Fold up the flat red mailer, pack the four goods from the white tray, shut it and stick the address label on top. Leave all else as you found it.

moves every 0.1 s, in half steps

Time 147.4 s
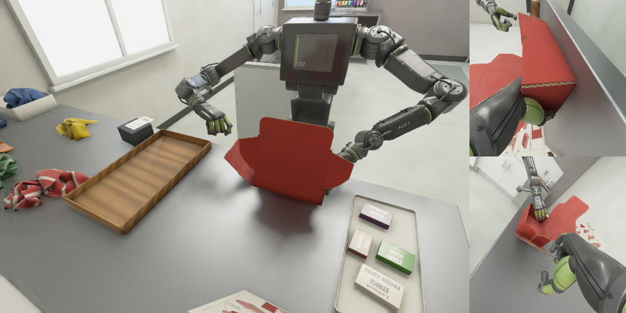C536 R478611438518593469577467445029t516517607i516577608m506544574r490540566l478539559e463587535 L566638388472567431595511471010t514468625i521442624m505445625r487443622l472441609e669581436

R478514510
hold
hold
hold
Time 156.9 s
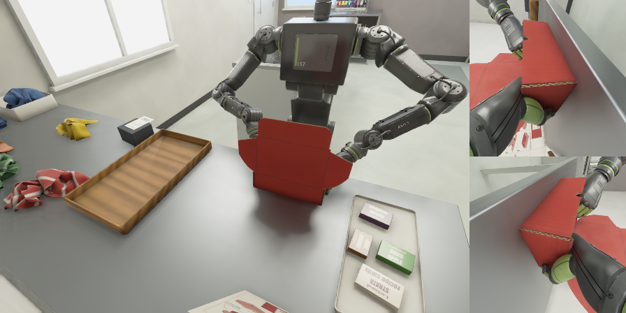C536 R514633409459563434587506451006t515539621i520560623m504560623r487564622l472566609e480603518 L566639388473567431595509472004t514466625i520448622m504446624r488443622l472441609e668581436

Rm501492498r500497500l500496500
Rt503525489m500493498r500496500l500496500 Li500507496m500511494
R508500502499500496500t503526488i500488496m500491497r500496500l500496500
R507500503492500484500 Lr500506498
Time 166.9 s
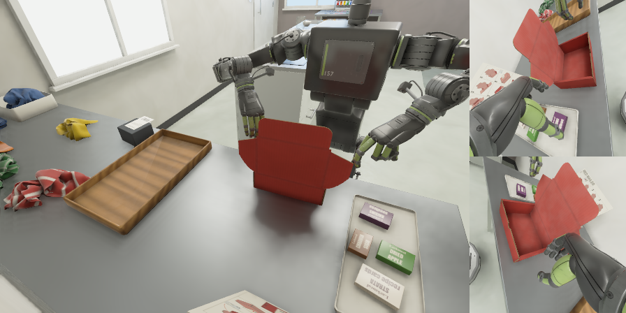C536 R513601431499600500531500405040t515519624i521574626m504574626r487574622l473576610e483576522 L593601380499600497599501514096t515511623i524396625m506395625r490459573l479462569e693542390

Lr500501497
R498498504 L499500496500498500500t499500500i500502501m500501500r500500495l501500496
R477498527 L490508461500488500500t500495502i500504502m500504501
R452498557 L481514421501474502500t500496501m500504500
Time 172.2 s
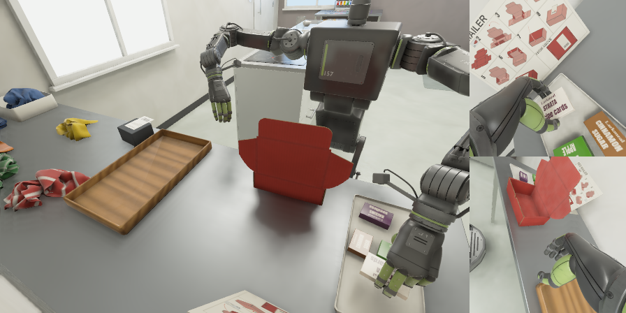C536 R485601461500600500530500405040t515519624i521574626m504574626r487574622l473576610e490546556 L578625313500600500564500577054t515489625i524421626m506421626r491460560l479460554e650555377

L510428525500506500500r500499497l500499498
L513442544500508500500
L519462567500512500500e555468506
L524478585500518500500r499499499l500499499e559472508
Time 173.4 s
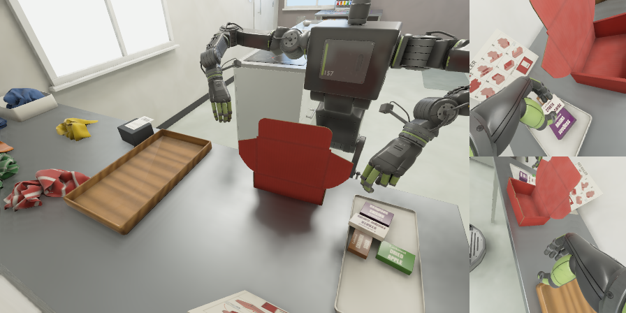C536 R485601461500600500530500405040t515519624i521574626m504574626r487574622l473576610e490546556 L591612369500600499588501547029t516474624i523431625m506430625r490459559l479460554e686544386

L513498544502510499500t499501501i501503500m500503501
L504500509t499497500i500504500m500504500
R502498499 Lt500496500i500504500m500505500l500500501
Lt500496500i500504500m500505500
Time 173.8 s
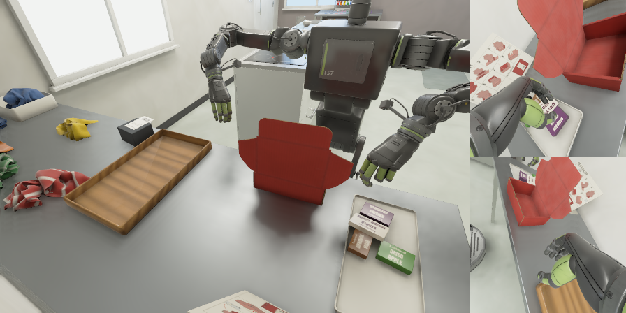C536 R485601460500600500530500405040t515519624i521574626m504574626r487574622l473576610e490546556 L592613372500600500590500544022t515472624i524436625m506435625r490460566l479461559e687544387

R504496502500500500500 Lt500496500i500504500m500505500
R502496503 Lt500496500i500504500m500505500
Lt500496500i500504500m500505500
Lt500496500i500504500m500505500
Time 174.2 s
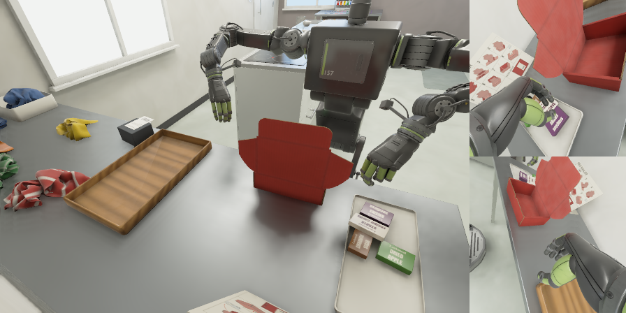C536 R485601461500600500530500405040t515519624i521574626m504574626r487574622l473576610e490546556 L592613373500600500590500544012t515468624i524440625m506441625r490460566l479461559e688544387

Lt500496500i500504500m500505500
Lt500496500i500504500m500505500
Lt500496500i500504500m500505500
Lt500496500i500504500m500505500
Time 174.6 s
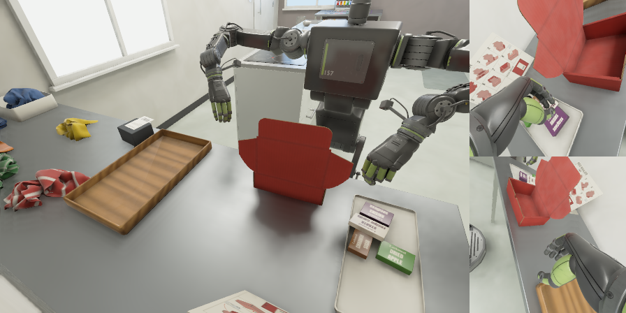C536 R485601461500600500530500405040t515519624i521574626m504574626r487574622l473576610e490546556 L592613372500600500590500544002t515463624i524445625m506447625r490460566l479461559e687544387

Lt499500500i500498500m500497500
L501500494500498500500t500501500m500495500
L499504488500494500500t500504500i500494500m500492500
L498504487500492500500
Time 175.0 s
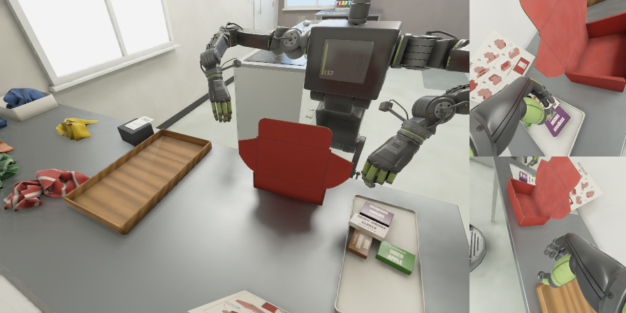C536 R485601461500600500530500405040t515519624i521574626m504574626r487574622l473576610e490546556 L591613371500600500588500547008t515464624i524442625m506442625r490460566l479461559e687544386

L499504488500492500500t500506500i500495500m500494500
L501504487500494500500t500504500
L500504486500494500500t500505500i500495500m500495500
L498504487498494501500t500504500i500496500m500496500
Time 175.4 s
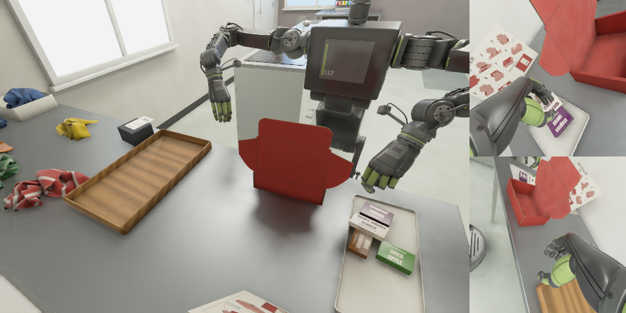C536 R485601461500600500530500405040t515519624i521574626m504574626r487574622l473576610e490546556 L591615368501600500586500551018t515470624i524437625m506436625r490460566l479461559e685545386

L498504487498492501500t500505500i500495500m500495500
L498504487500492500500t500504500i500496500m500496500
L498504487500494500500t500505500i500495500m500495500
L500504486500494500500t500504500i500496500m500496500
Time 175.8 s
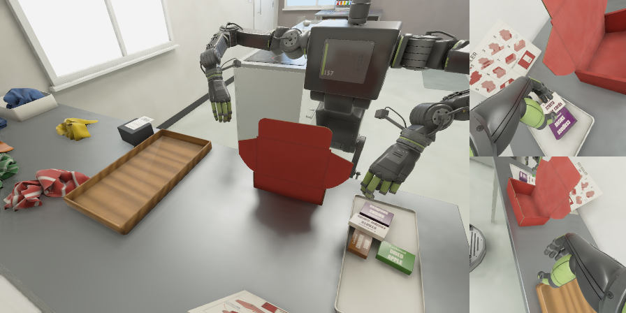C536 R485601461500600500530500405040t515519624i521574626m504574626r487574622l473576610e490546556 L590616364500600500583500556029t515475624i524431625m506431625r490460566l479461559e684546385

L500504486500492500500t500506500i500495500m500495500
L499504488500492500500i500496500m500496500
L499504488500494500500t500505500i500495500m500495500
L498504487499494503500t500505500i500496500m500496500
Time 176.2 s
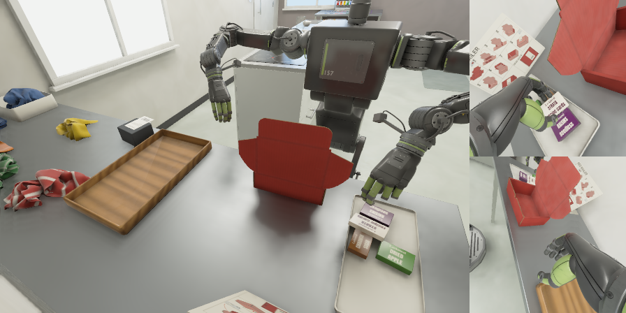C536 R485601461500600500530500405040t515519624i521574626m504574626r487574622l473576610e490546556 L589617361500600500580500560040t515480624i524426625m506425625r490460566l479461559e682546384

L498504487499494503500t500505500i500495500m500495500
L501504487500494500500t500505500i500496500m500496500
L501504487500492500500t500505500i500495500m500495500
L498504487500492500500t500505500i500496500m500496500
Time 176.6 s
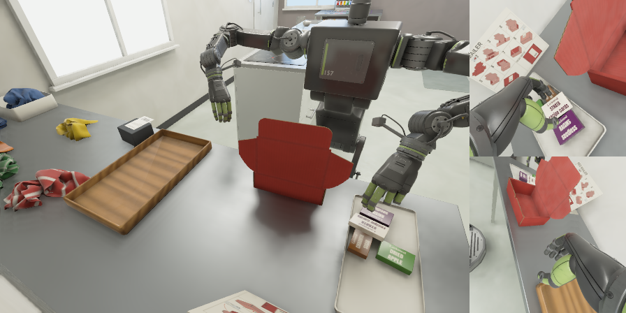C536 R485601461500600500530500405040t515519624i521574626m504574626r487574622l473576610e490546556 L589619358500600500576500564051t515486624i524420625m506420625r490460566l479461559e681547383

L498504487500494500500t500505500i500495500m500495500
L498502487500494500500t500505500i500495500m500496500
L500502486500492500500t500505500i500495500m500495500
L500504486500492500500t501505500i500496500m500496500
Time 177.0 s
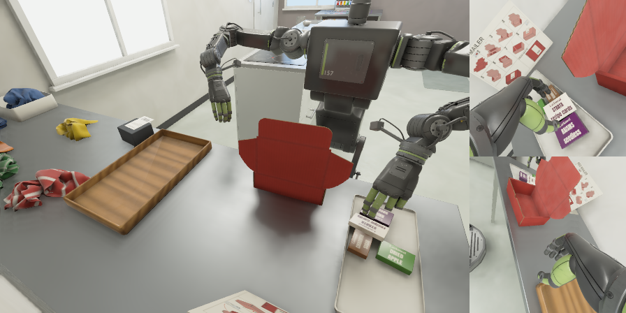C536 R485601461500600500530500405040t515519624i521574626m504574626r487574622l473576610e490546556 L588620355500600500573500569063t514492624i524414625m506414625r490460566l479461559e679548383

L498504487498494501500t501505500i500496500m500495500
L499504488498494501500t500504500i500495500m500496500
L499504488500494500500t500503500m500497500e491496497
L500502493500496500500
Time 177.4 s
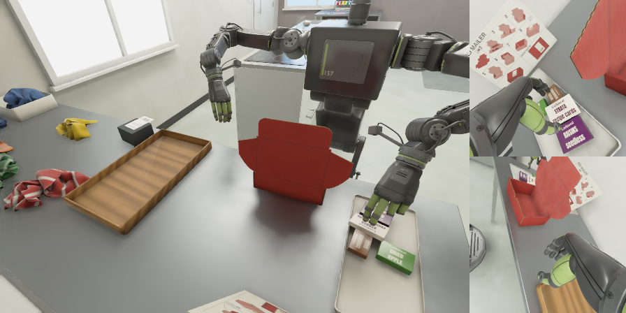C536 R485601461500600500530500405040t515519624i521574626m504574626r487574622l473576610e490546556 L588621352500600500570500572072t515496624i524409625m506410625r490460566l479461559e677548382

L502498499m500499500
hold
hold
L506500506500514500500t500501500m500499500
L510500508500528500500t500502500i500499500m500498500
